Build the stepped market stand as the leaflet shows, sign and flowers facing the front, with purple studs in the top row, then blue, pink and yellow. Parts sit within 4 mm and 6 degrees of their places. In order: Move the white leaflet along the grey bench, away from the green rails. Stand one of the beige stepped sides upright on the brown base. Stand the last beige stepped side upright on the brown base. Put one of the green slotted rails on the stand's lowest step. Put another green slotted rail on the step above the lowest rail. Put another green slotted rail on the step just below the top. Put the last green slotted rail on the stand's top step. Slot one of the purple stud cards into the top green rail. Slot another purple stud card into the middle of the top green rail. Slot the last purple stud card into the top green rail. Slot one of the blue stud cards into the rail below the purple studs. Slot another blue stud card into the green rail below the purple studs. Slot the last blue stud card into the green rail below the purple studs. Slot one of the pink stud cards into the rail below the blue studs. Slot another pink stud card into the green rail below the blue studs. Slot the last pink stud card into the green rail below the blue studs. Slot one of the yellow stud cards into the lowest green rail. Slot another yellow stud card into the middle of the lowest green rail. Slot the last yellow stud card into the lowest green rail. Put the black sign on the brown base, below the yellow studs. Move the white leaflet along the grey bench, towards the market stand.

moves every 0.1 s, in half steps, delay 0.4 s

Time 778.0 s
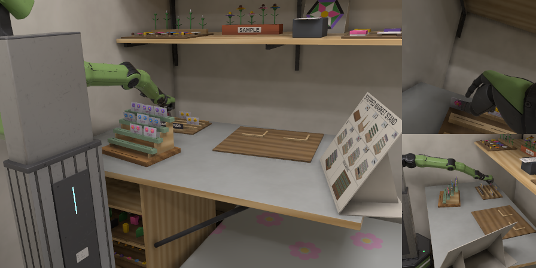C517 R449622756492588548553464576000t520537625i521569626m506534578r490533567e423557651

hold
Ri501495500
hold
Ri500495500
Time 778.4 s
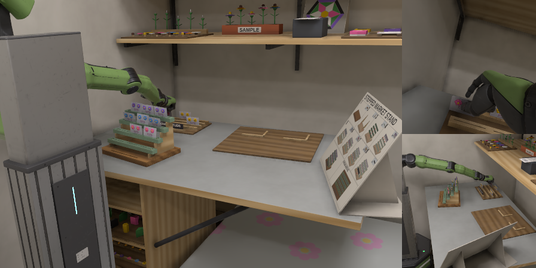C517 R450622757491585551553461575000t520537625i521569626m506534578r490533567e423562650

Ri500495500
Ri499495500
Ri500495500
Ri500496500
hold
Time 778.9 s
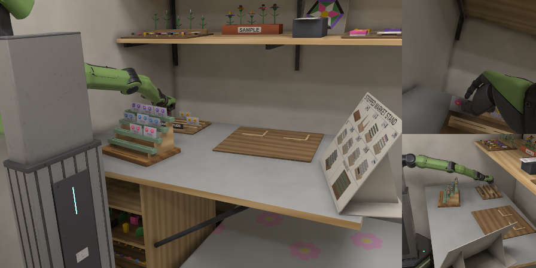C517 R450622757491585551553461575000t520537625i522564626m506534578r490533567e423562650

hold
hold
Rt502509497
hold
